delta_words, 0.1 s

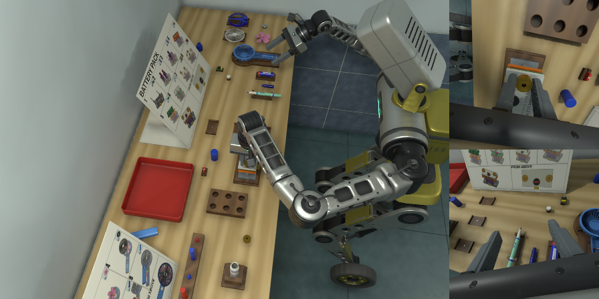R 164 1053 1148, -80 57 -18, -22 0 98, 72. L 62 1116 711, 0 100 0, -98 0 20, 24. Base. Camera 1224, -1 83 56, 100 1 0

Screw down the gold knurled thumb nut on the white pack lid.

R right 0 L down 1 cw 28 close 10 B500500500
